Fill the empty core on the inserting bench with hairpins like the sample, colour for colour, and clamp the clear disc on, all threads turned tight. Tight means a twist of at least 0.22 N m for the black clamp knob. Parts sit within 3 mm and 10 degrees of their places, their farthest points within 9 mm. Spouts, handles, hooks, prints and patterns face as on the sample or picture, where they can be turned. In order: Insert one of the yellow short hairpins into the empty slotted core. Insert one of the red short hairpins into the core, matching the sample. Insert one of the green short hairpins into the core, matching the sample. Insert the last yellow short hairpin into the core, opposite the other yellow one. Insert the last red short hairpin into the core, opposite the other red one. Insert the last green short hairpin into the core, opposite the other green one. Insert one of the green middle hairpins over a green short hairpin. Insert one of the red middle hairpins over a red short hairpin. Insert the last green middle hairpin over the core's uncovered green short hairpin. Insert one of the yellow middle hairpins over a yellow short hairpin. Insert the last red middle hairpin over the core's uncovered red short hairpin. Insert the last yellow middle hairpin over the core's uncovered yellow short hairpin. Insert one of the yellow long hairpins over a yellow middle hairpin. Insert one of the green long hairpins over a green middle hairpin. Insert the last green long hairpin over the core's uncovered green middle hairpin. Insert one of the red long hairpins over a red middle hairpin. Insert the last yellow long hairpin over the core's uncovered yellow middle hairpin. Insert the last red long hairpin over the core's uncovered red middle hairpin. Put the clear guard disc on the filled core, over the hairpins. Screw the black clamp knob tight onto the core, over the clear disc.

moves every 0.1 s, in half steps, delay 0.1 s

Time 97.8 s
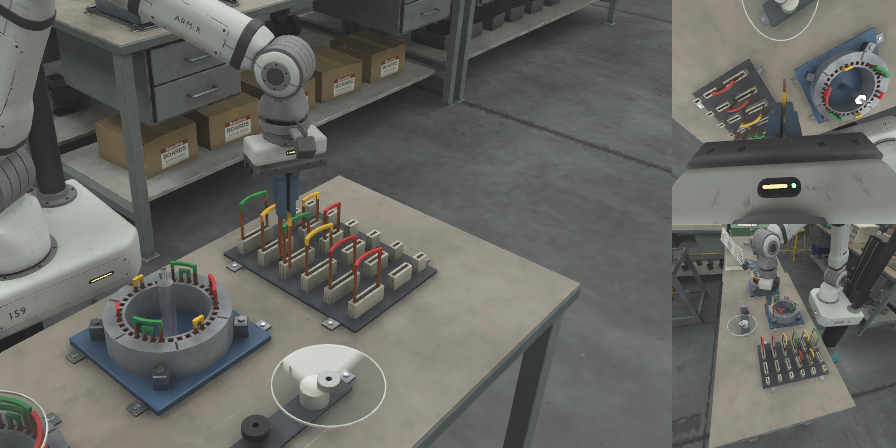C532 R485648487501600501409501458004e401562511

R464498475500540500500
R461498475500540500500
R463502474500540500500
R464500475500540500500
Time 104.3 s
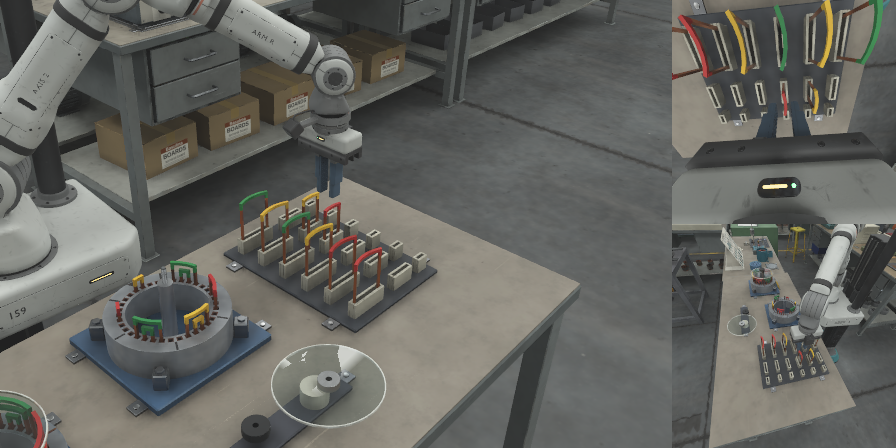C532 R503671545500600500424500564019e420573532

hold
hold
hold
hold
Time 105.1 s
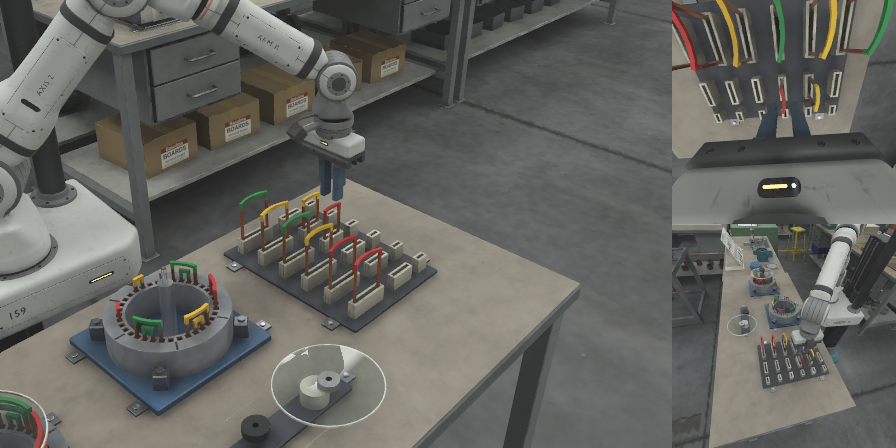C532 R504674547501600500424500565019e422575533

R500534500
R500524500500500500481
R500514500
hold
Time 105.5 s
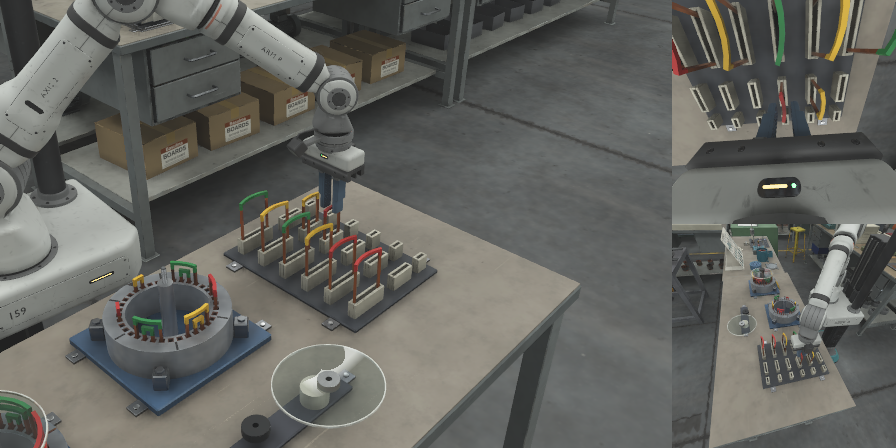C532 R504681547501600500424500565019e424577534

R500502500
hold
hold
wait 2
R500486500
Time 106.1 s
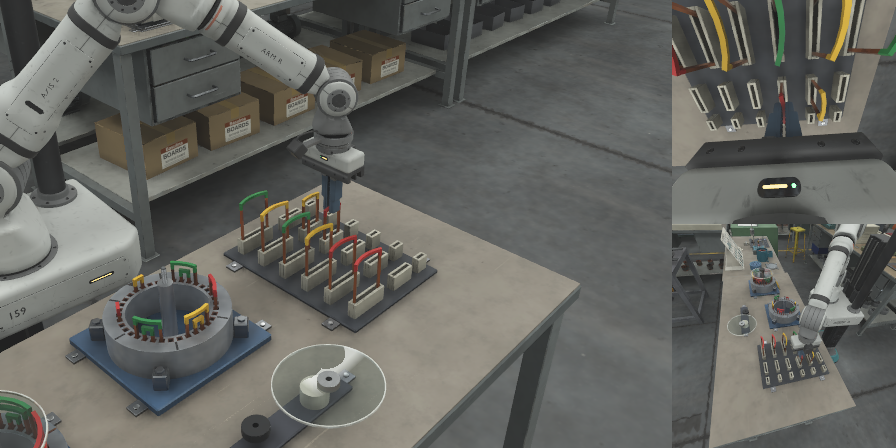C532 R504681547501600500424500565004e425577534

R500468500
R500438500
R497414497500498500500
R489398491500492500500
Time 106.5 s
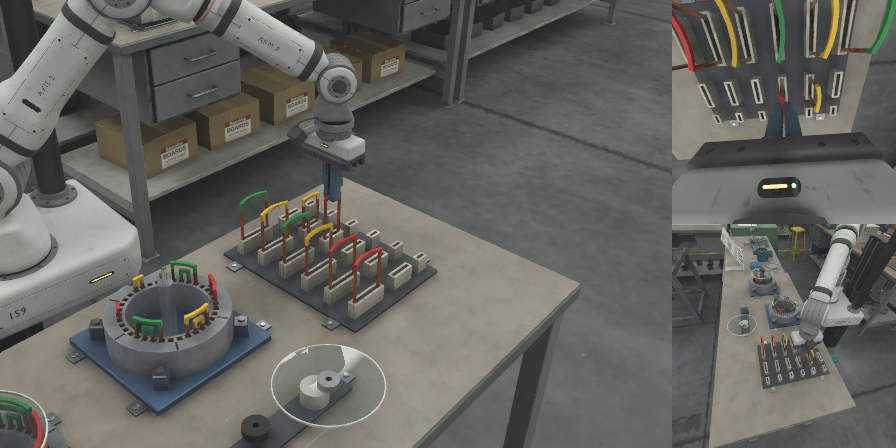C532 R504673547501600500424500565004e422575533

R478394480500484500500
R459404464500478500500
R444418448500474500500
R431438436500472503500
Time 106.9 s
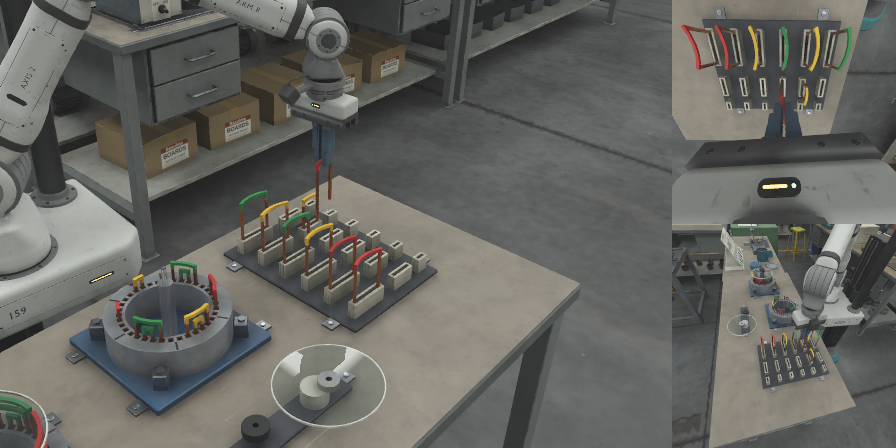C532 R498652542501600501417501555004e412568530

R424454431500472503500
R420468426498472501500
R416476424500472500500
R415484423500472500500
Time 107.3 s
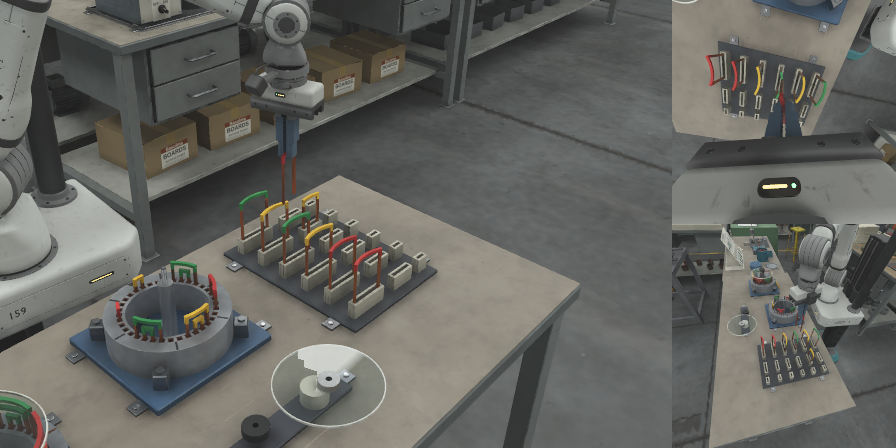C532 R482644527501600500407501537004e396560524

R416490424498474501500
R417494423498472501500
R416494421498472501500
R415492420498472501500
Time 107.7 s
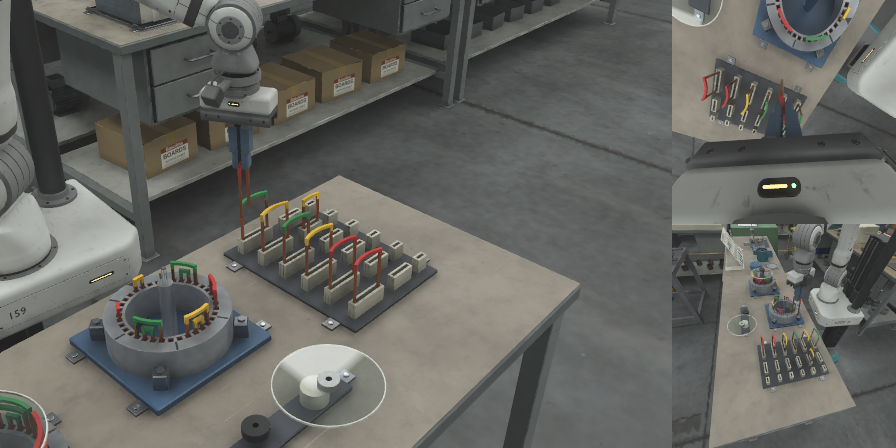C532 R465642511501600501402501518004e379555521

R415492423498472501500
R415494423498472501500
R416498421498472501500
R416504421498472501500
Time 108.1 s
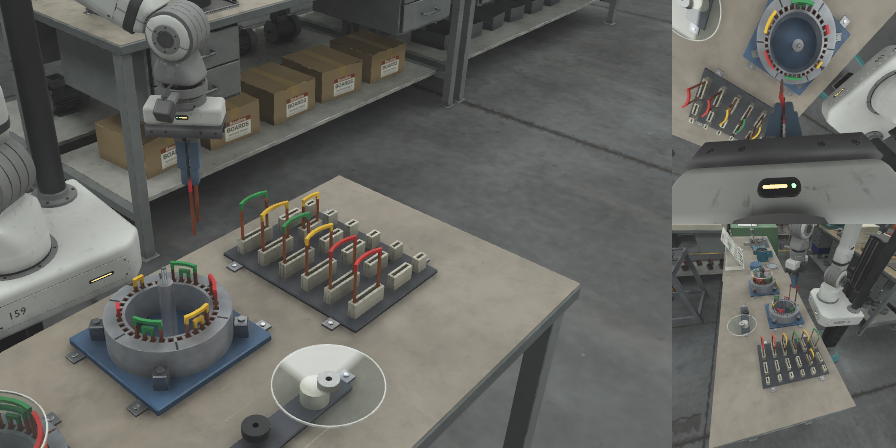C532 R447641496501600500400501498004e364553521

R417512423500472503500
R419526425500474503500
R424540428500474500500
R438560442500476500500
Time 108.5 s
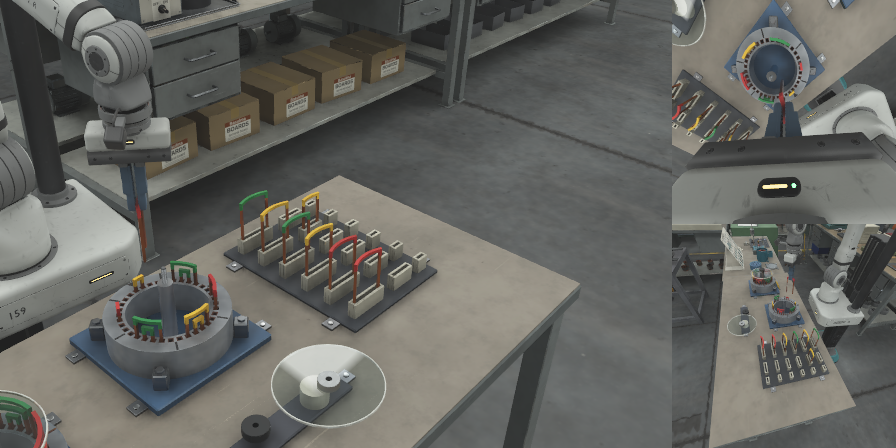C532 R430644480501600501402501479004e356554524

R456570456498480501500
R477562475498488501500
R491542489
R497520497
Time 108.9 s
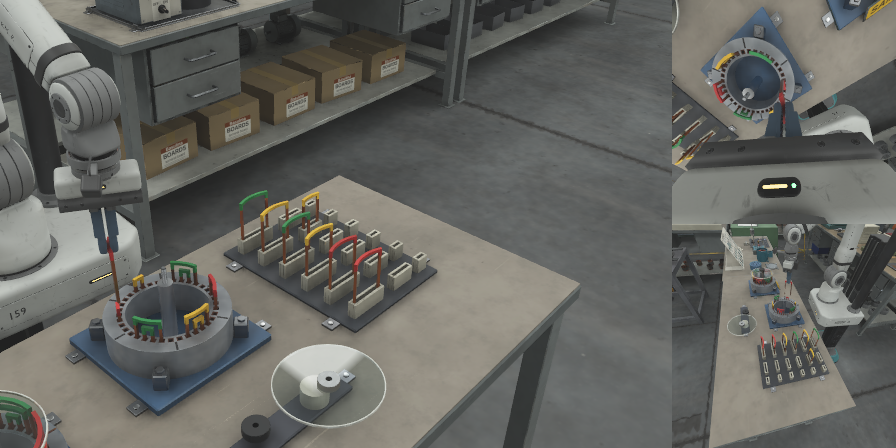C532 R422657473501600501405501467004e359553524

hold
hold
hold
R500514500
R502528499500498500500
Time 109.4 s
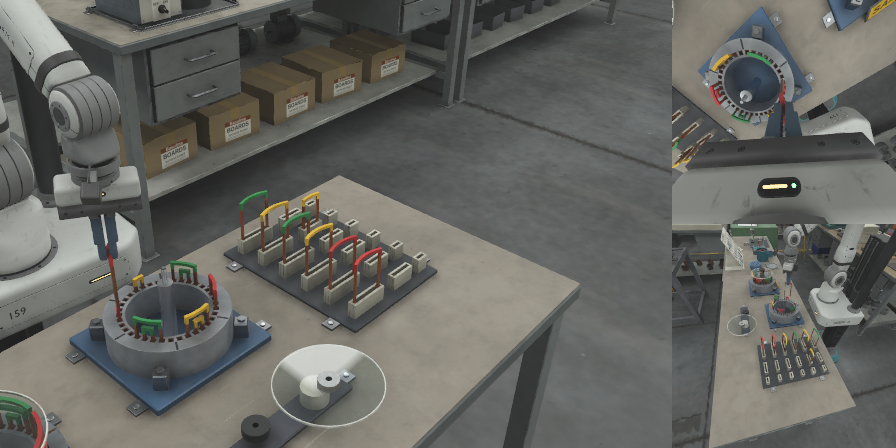C532 R422658473501600500405501467004e360553523

R502538499
R501536502
R500532503
R500526500
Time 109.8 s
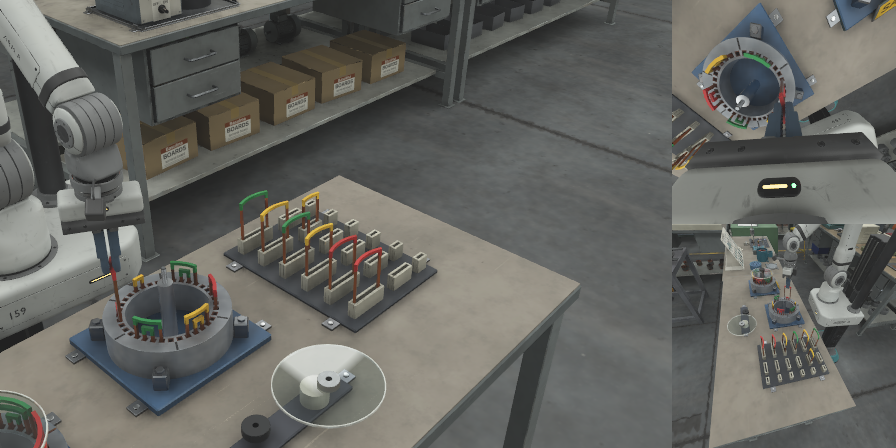C532 R422665472500600500406501467004e364553520

R500528500
R500534500
R499546498
R499556498
